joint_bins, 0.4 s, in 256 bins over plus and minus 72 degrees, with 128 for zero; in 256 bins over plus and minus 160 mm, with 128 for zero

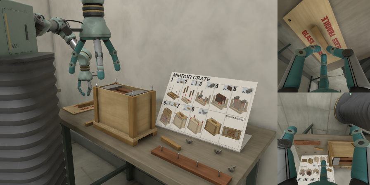R joints 102 46 -90 111 -118 116 96, 455 -219 1159, 0 0 -100, -34 94 0, 142, tips 0 -82 146, 71 41 147, -71 41 147. L joints 43 97 -89 125 -131 59 -23, 214 480 894, 0 -1 -100, 72 -69 0, 18, tips 0 17 147, 15 -9 146, -15 -8 147. Torso joints 483. Base. Camera 603 -849 1261, -4 96 -26, 100 4 -1

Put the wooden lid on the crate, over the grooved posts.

128 128 128 128 128 128 128 255 128 128 128 128 128 128 128 128 128 127 128 127 126 128 125 128 33 128 128 128 128 128 128 128 128 128 128 128 128 128
